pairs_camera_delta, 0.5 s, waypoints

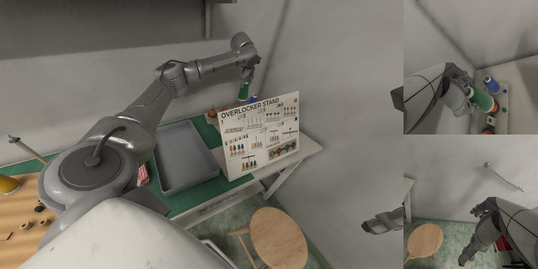R 310 132 194, 1 71 70, 99 7 -8, 104, tips 9 -10 133, 25 112 135, 7 113 135, -11 113 131. L 245 -279 761, 0 72 69, -62 54 -57, 38, tips 14 -23 134, 26 -78 135, 7 -77 136, -11 -47 60. Base. Camera 552, 0 -71 -70

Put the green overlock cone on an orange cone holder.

R: position x=-1 y=+0 z=+0 thumb thumb_x=+0 thumb_y=+0 thumb_z=+0 index index_x=+0 index_y=+0 index_z=+0 middle middle_x=+0 middle_y=+0 middle_z=+0 ring ring_x=+0 ring_y=+0 ring_z=+0 | L: position x=+3 y=+23 z=+32 rotation rx=+1.4 ry=-0.1 rz=-0.1 grip=-15 thumb thumb_x=+0 thumb_y=-15 thumb_z=-3 index index_x=-1 index_y=+8 index_z=-2 middle middle_x=+0 middle_y=+6 middle_z=-2 ring ring_x=+0 ring_y=+0 ring_z=+0 | base forward=+0 left=+0 turn_left=+0.0
